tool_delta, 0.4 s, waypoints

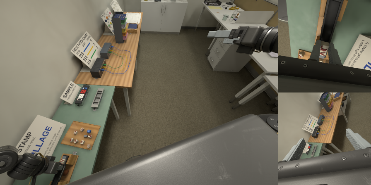R 314 205 419, -46 36 81, 87 37 33, 110. L -450 724 23, 0 100 0, -100 0 8, 21. Camera 844, 0 80 60, 100 0 0

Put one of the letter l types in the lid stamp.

R500500500500500500500 L497501512500499500496
